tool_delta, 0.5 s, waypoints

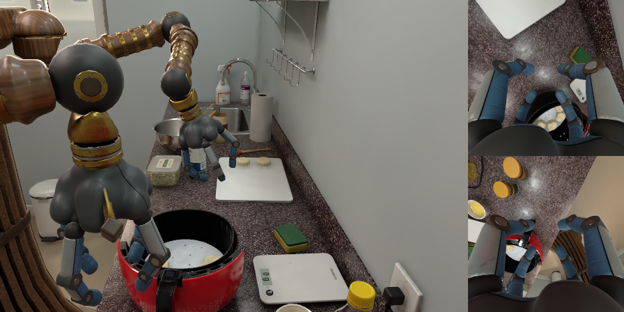R -168 369 419, 0 100 0, -93 0 36, 72, tips 0 -45 179, 46 0 179, 0 46 178, -46 0 179. L -41 463 970, 39 92 6, 89 -39 23, 71, tips 0 45 179, 45 0 179, 0 -46 179, -46 0 179. Base. Camera 1567, 1 40 92, 100 -2 0

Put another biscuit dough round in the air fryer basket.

R500500500500500500499t500500500i500500500m500500500r500500500 L677578525521504487499t500500500i500500500m500500500r500500500 B500500500
